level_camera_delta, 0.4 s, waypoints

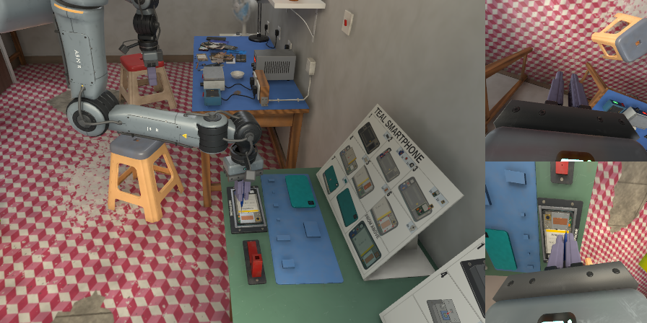R 17 633 735, 0 100 0, -94 0 -35, 7. L -325 530 1260, 0 100 -1, -31 1 95, 15. Base. Camera 721, 2 58 82, 100 -3 0

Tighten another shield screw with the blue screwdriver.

R502500502500401500493 L500500500 B500500500
